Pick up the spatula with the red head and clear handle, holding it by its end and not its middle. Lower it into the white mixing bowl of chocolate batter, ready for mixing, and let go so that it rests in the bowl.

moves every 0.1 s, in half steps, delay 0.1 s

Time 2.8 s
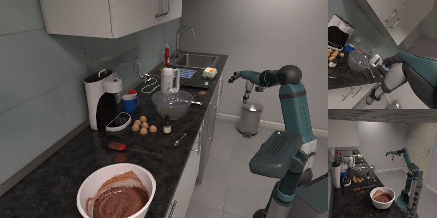C528 R582597473476588541464452580096t515488623i521606624m504606625e623649401

hold
Rm500498500
Ri498500500m500481499
Ri496500500m500456485
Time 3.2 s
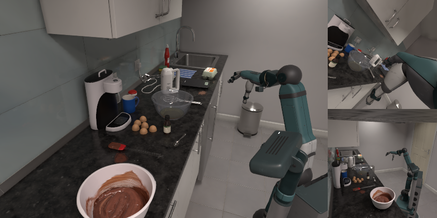C528 R582597473476588541464452580096t515488623i521606624m504600625e623649401

Ri495500500m501445462
Rm502460457
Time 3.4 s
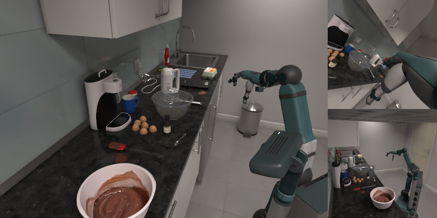C528 R582597473476588541464452580080t515488623i517606624m504561609e623649401

Ri498500500m502483469
Rm501496487
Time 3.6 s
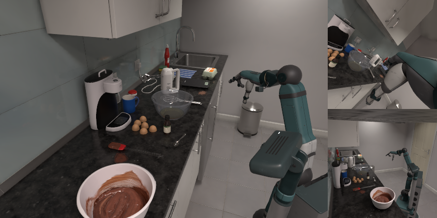C528 R582597473476588541464452580071t515488623i516604624m506544582e623649401

Rm500499493
hold
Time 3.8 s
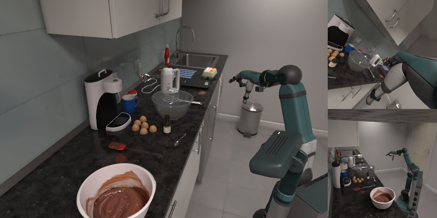C528 R582597473476588541464452580072t515488623i516605624m506544577e623649401

R500498500m500500497
R500490500e500490500
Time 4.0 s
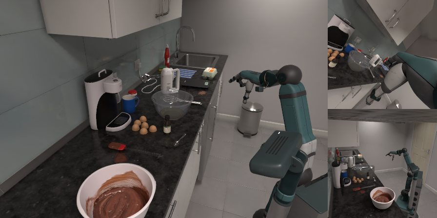C528 R582597473476588541464452580072t515488623i516605624m506544575e623649401

R500482500e502480499
R500474500e502472496
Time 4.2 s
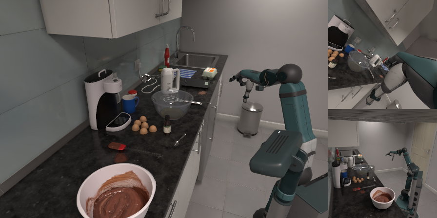C528 R582595473476588541464452580072t515488623i516605624m506544575e623647401

R500464500e500464500
R500456500e497458505
